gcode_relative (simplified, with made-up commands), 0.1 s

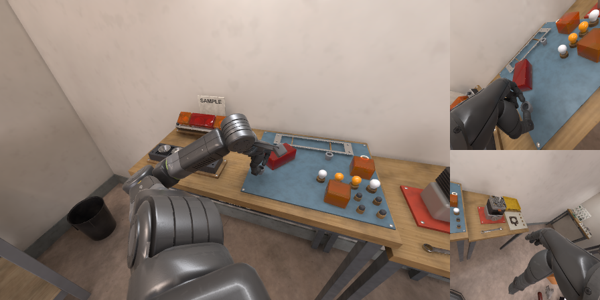R 433 -58 337, 0 0 -100, 100 0 0, 96, tips 15 -12 123, 21 106 124, 4 106 125, -13 107 122, -28 104 102. L 307 468 56, 1 0 -100, -84 -54 0, 10, tips 17 -28 107, 18 -64 108, 6 -43 68, -10 -41 61, -22 -40 56. Base. Head 69 36. Camera 64 84 484, 25 76 -60, 93 -36 -8

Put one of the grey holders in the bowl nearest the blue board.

T1 G91 G1 X-0.4 Y0.1 Z0.1
T2 G91 G1 X-16.4 Y17.6 Z2.5 A0.0 B0.0 C0.0 S7.0
